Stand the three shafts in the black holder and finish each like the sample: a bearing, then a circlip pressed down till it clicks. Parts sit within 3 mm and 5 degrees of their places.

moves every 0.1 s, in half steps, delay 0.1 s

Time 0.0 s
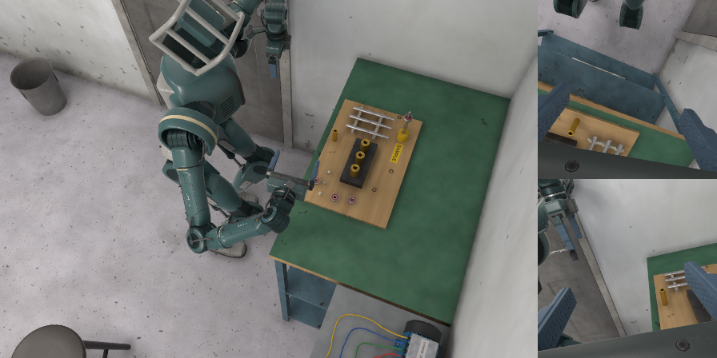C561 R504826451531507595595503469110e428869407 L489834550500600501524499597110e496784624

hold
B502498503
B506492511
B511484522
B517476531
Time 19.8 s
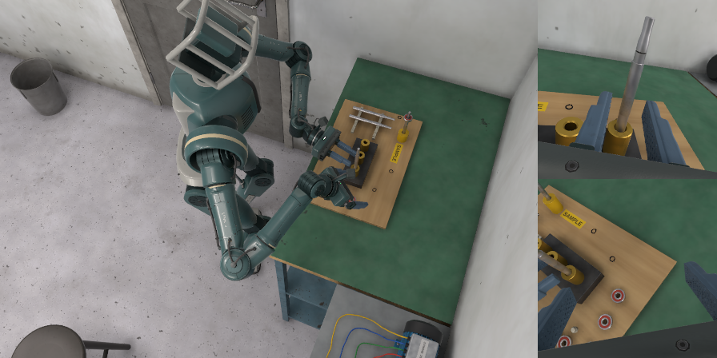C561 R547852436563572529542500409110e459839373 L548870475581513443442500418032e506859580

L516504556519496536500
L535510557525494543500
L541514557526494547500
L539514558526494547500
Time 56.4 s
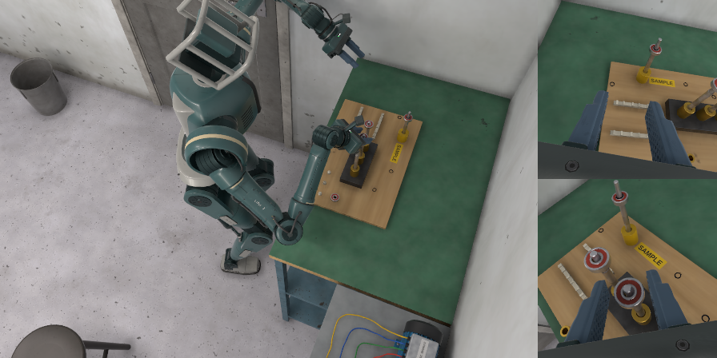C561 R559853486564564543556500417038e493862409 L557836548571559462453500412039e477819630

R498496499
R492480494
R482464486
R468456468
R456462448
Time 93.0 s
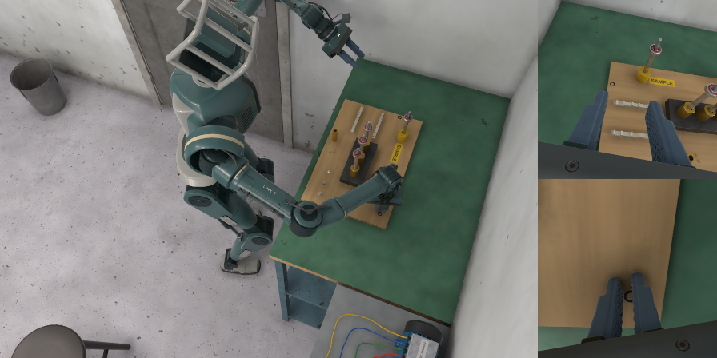C561 R571897438501600500599499487011e507829402 L557836548571559462453500412039e477819630

R494502487500468500500
R496502495500460500500
R496502495500456500500
R498502494500458500500
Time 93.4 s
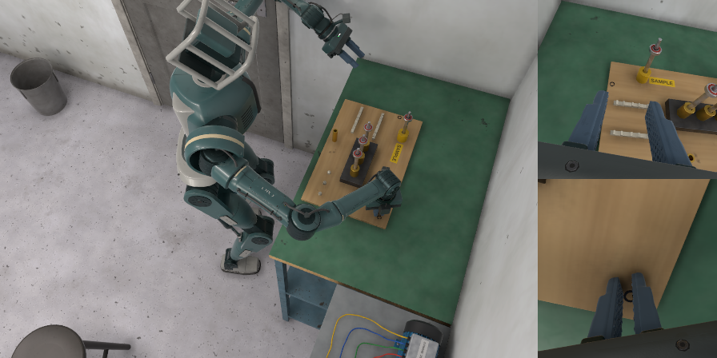C561 R570897436501600500599499512011e505828399 L557836548571559462453500412039e477819630

R498502494500466500500
R503502489500474500500
R505502482500482500500
R509502479
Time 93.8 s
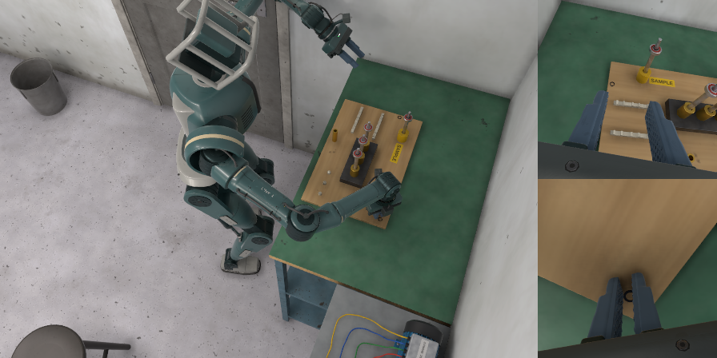C561 R570897433500600500594500535011e505828398 L557836548571559462453500412039e477819630

R509502481
R507502488
hold
hold
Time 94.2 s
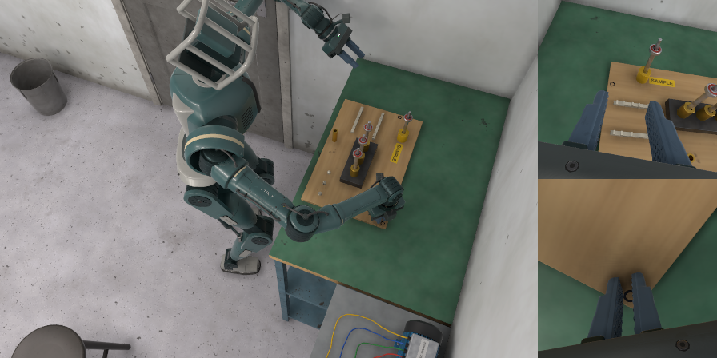C561 R571897430500600500593500537011e504828398 L557836548571559462453500412039e477819630

hold
R501502498
R504502493
R506502490
R506502492
R504502493
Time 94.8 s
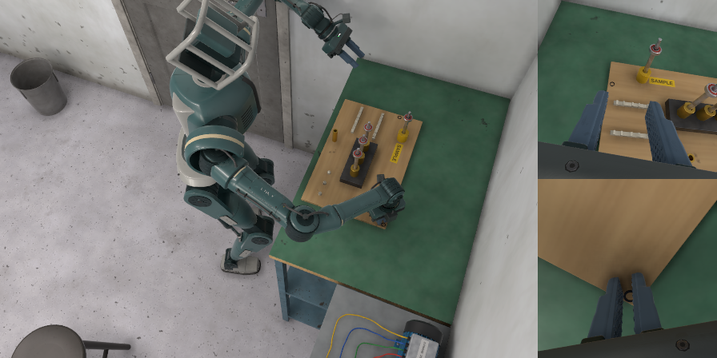C561 R572896428500600500593500537011e504828398 L557836548571559462453500412039e477819630

R504502493
hold
hold
hold
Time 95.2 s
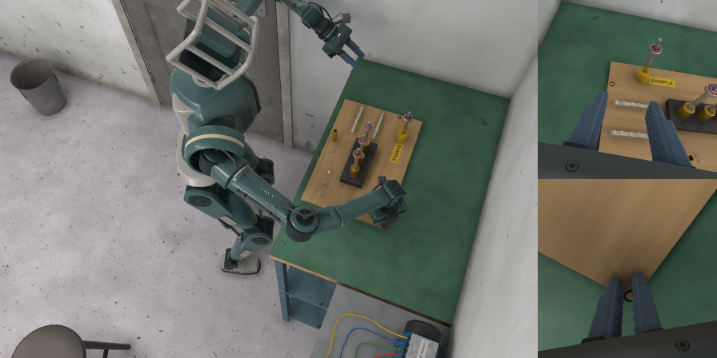C561 R572896427500600500593500537011e504828398 L557836548571559462453500412039e477819630

R499500502500498500509
R499500504
R499494504
R500488500
R506488490
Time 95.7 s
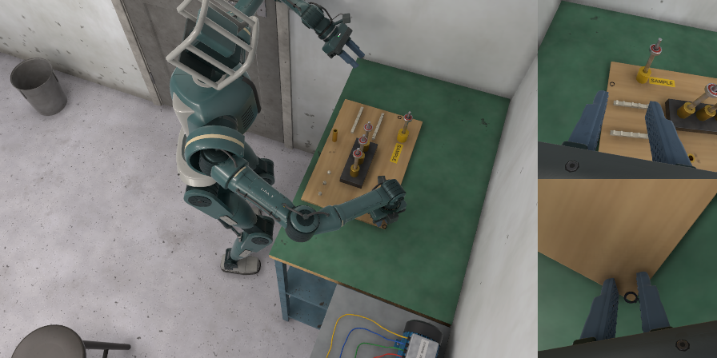C561 R572896427500600500593500538020e504828398 L557836548571559462453500412039e477819630

R507496481
R510500476
R510502476
R508506483
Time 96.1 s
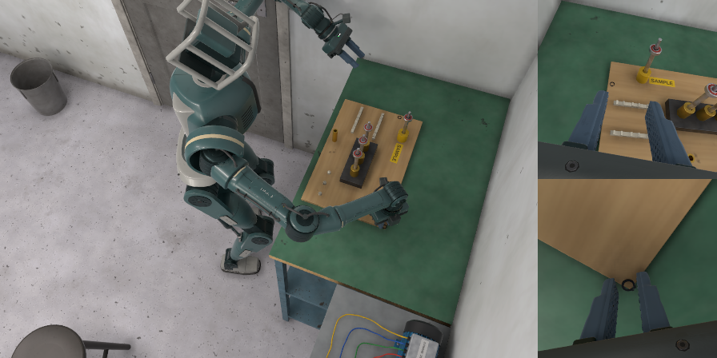C561 R574895424500600500593500538020e504827397 L557836548571559462453500412039e477819630

R506510490
R503512495
R500510500
R500506500
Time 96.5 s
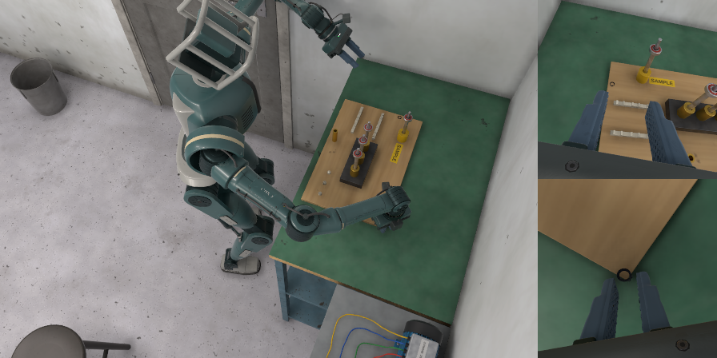C561 R575897421500600500593500538020e504828398 L557836548571559462453500412039e477819630

R500502500
hold
hold
R500500500500500500497
hold
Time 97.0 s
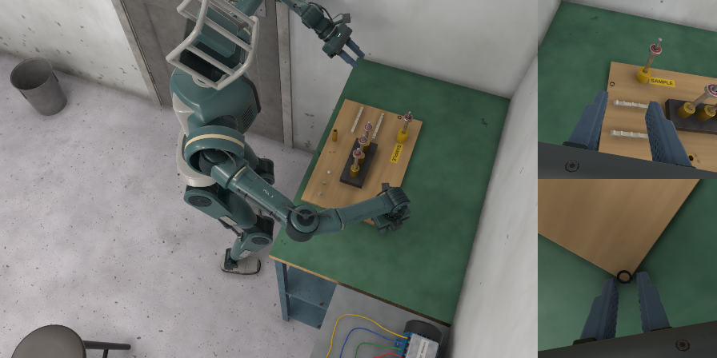C561 R575897421500600500593500538020e504828398 L557836548571559462453500412039e477819630

hold
R500500500500500500497
hold
R500500500500500500497
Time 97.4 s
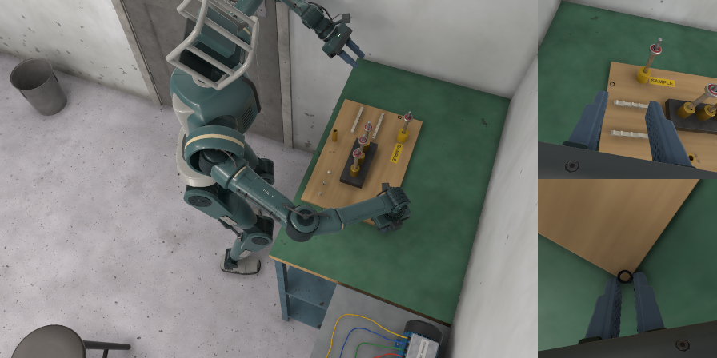C561 R575897421500600500593500538014e504828398 L557836548571559462453500412039e477819630

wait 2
R500488500
R499466502
R496444516
R490428538
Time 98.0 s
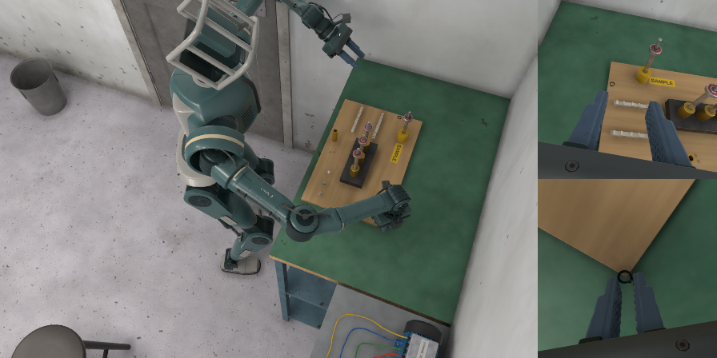C561 R575893422500600500593500538013e504827397 L557836548571559462453500412039e477819630

R485424556
R482424568
R480428570e514464513
R481426572
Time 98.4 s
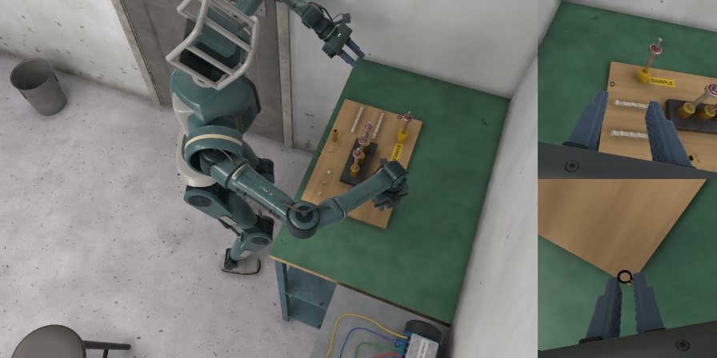C561 R571876435501600500593499538013e505821397 L557836548571559462453500412039e477819630

R481426572
R481426572
R481426572
R481428572
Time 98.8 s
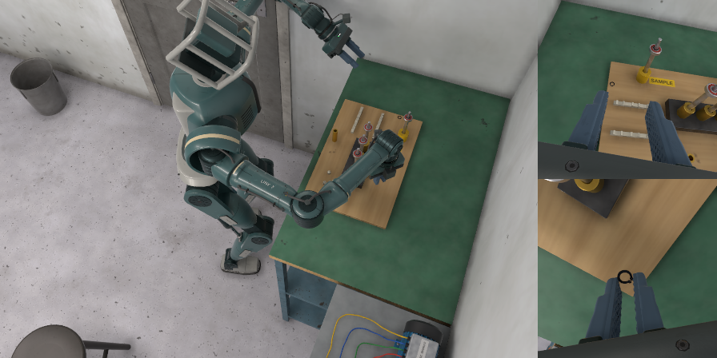C561 R567860450501600500593499538013e509813401 L557836548571559462453500412039e477819630

R481428572
R482430569
R480450570
R479484572
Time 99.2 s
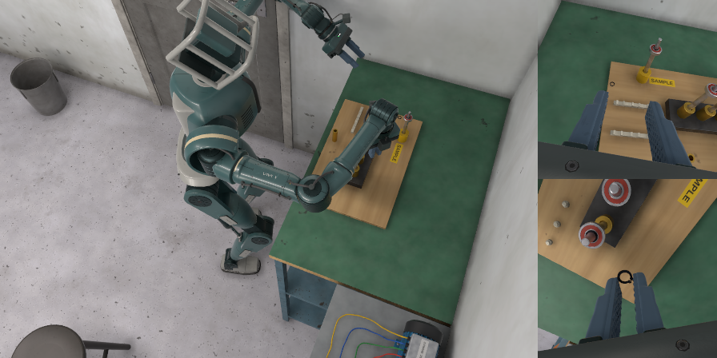C561 R563845466501600500593499537013e513806409 L557836548571559462453500412039e477819630

R483512563
R490524544
R494522524
R496512509
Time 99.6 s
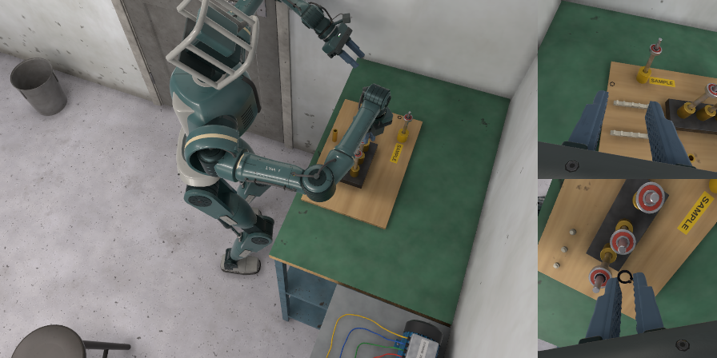C561 R560847477500600500593500537013e516806417 L557836548571559462453500412039e477819630

hold
hold
R497502511
R493504521
R493504521
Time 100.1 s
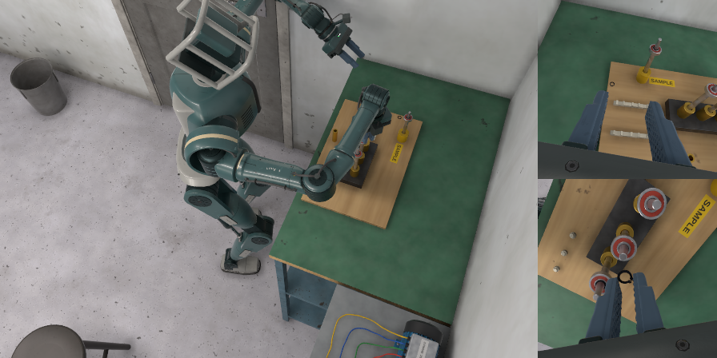C561 R559848479500600500593499537013e517806418 L557836548571559462453500412039e477819630

R497506511
R499508504
R499508502
R500506500
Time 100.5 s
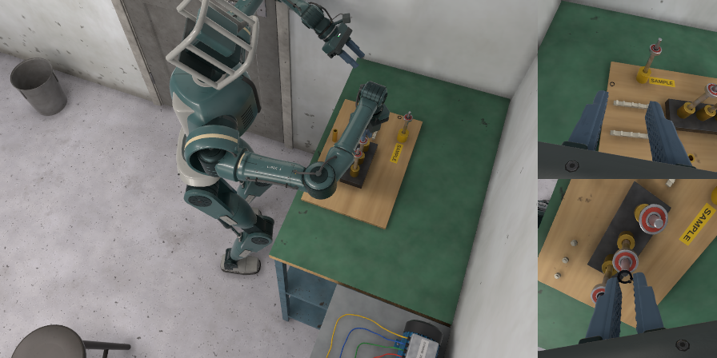C561 R558849482500600500593499537013e517807420 L557836548571559462453500412039e477819630

hold
hold
hold
R500502500
R498506501
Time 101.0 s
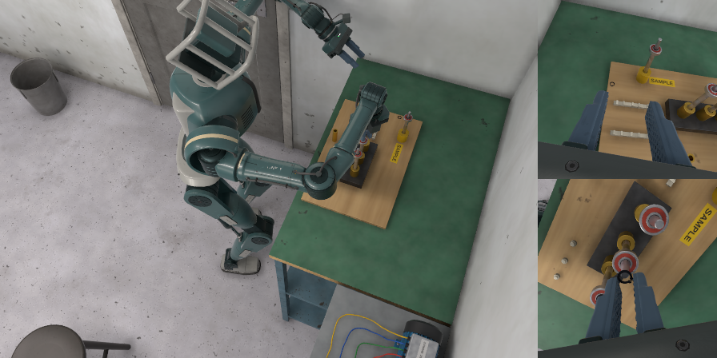C561 R558850482500600500593499538013e517807420 L557836548571559462453500412039e477819630

R498508501
R500510500
R500514500
R500518500
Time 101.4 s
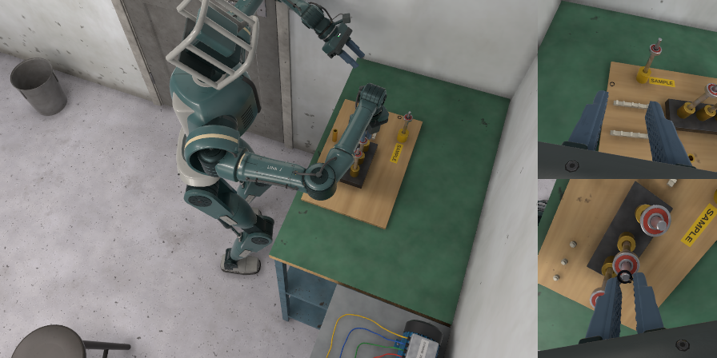C561 R558852482500600500593500538013e517808419 L557836548571559462453500412039e477819630

R500516500
R500514500
R500510500
hold
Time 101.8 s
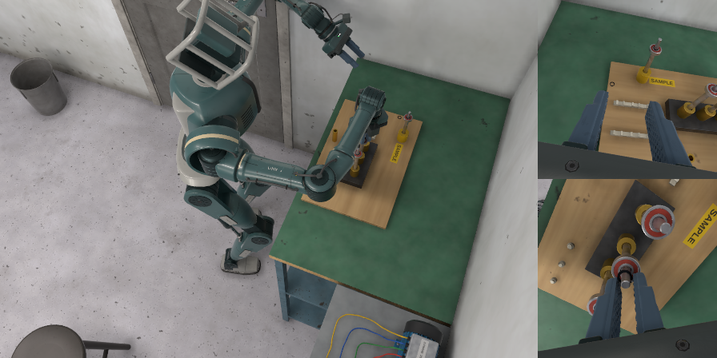C561 R558855482500600500593499538013e517810419 L557836548571559462453500412039e477819630

hold
hold
R500500500500500500505
hold
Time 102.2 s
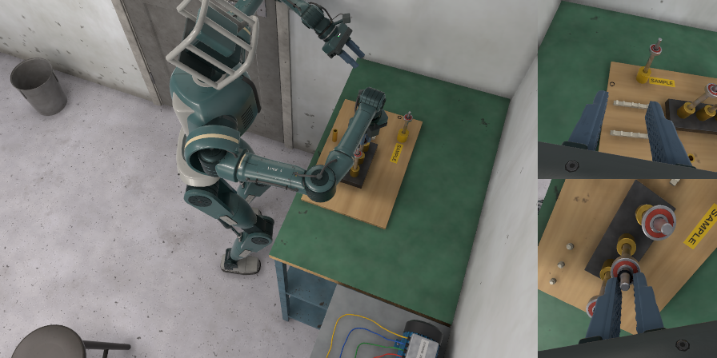C561 R558856482500600500593499538014e517810419 L557836548571559462453500412039e477819630

hold
hold
R499496502
R498492507
R496488509
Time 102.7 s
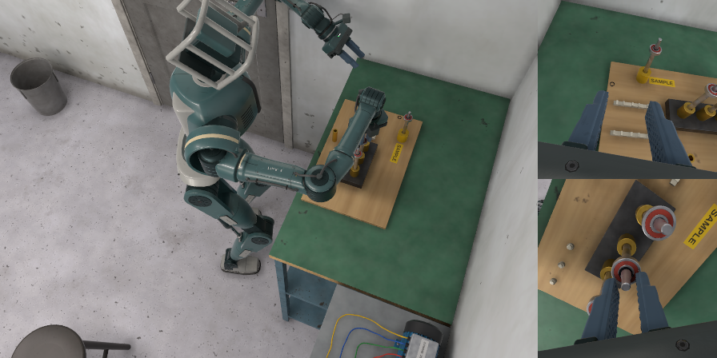C561 R558855482500600500593499538018e517810419 L557836548571559462453500412039e477819630

R496488509
R496490507
hold
R501498502
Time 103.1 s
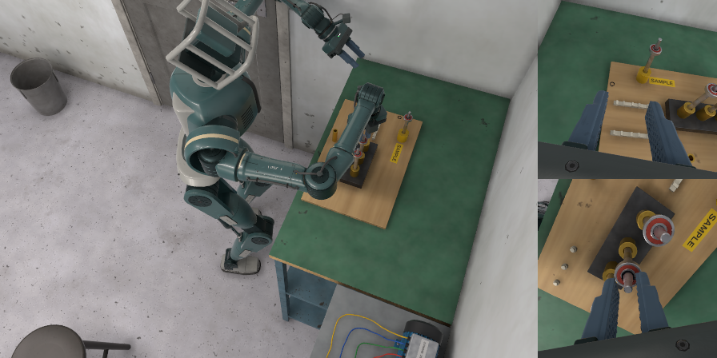C561 R557853484500600500593500538018e518809420 L557836548571559462453500412039e477819630

hold
hold
R500500500500500500492
hold
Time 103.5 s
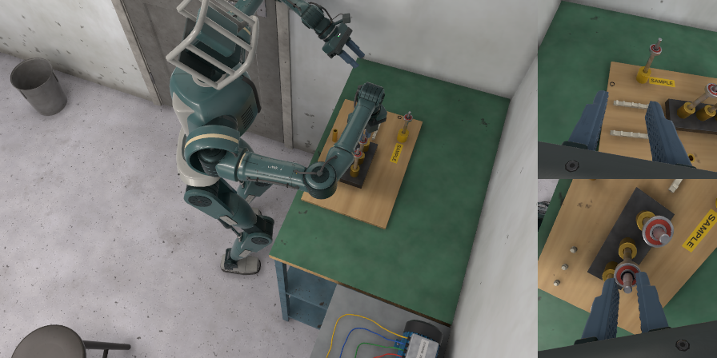C561 R557853484500600500593499538018e518809421 L557836548571559462453500412039e477819630

hold
hold
R500504500
R500510500
R499516498
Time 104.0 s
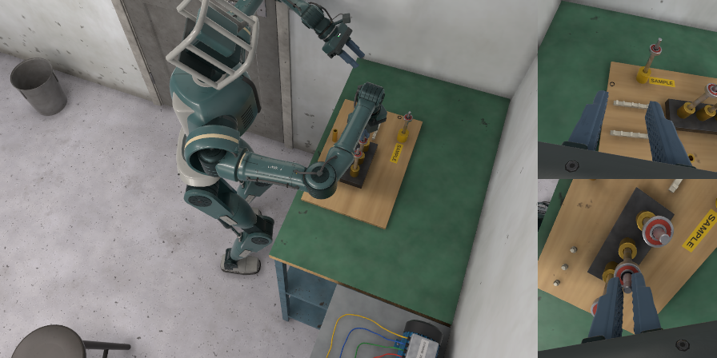C561 R557853484500600500593499538010e518809421 L557836548571559462453500412039e477819630

R499516498
R500516500
R500514500
R500514500
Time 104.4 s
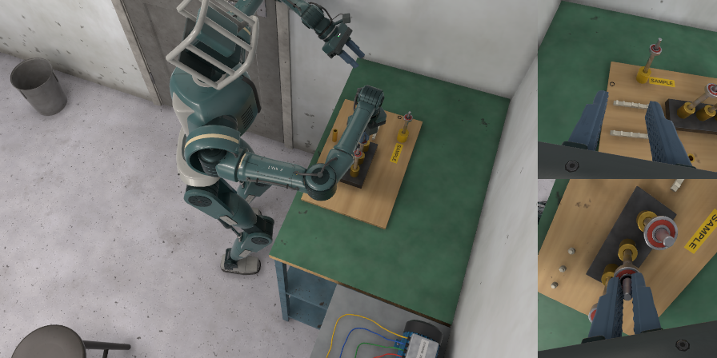C561 R557857484500600500593500538010e518811420 L557836548571559462453500412039e477819630

R500518500
R500524500
R500530500
R499530498
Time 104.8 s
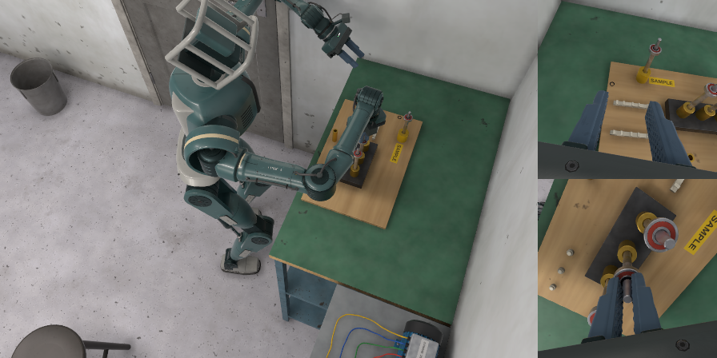C561 R557857484501600501593499538011e518811420 L557835548572559462453500412039e477819630

hold
hold
R499508498
R498484494499502502500
R496452487504510499500
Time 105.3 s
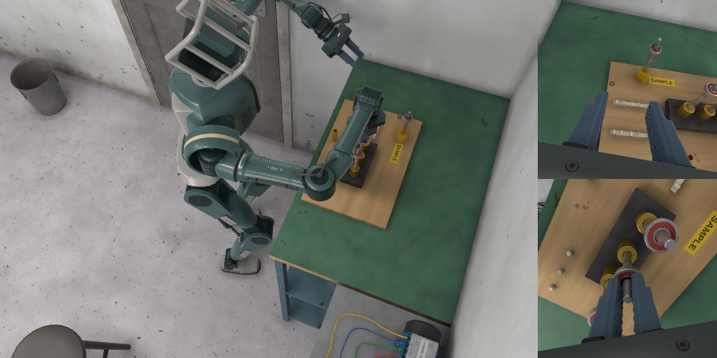C561 R557857484501600501593499538011e518811420 L557836548571559462453500412039e477819630

R489426476509518495500
R480444460515530494500
R475470447521540492500
R475488441523544492500
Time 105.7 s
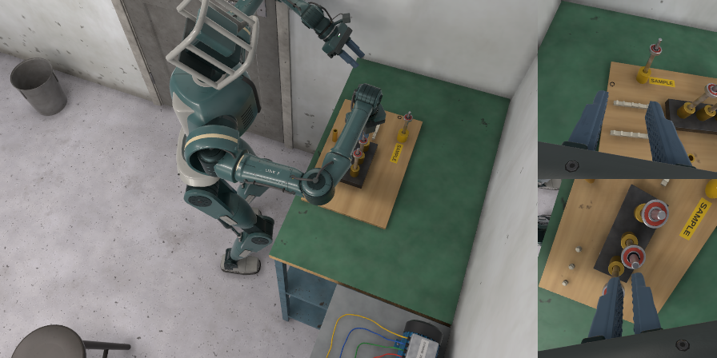C561 R555846479504600507597494524010e515807413 L557835548571559462453500412039e477819630

R475492441523546492500e442506413
R474494439523546492500
R474496439523546492500
R474498439523544492500
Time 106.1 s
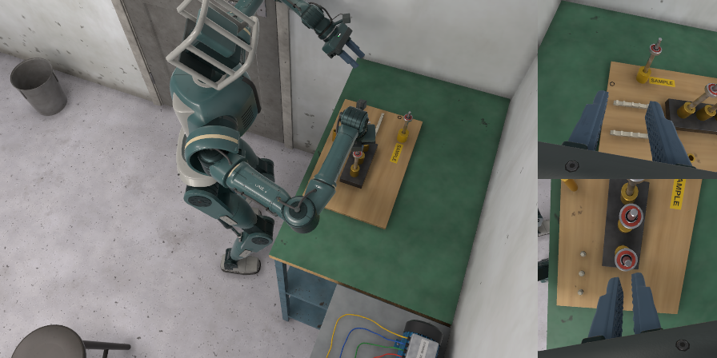C561 R549844466516597520598486489010e502809393 L557836548571559462453500412039e477820630

R476498438523544492500
R476498438523546492500
R476498438522546490500
R476500436523546492500
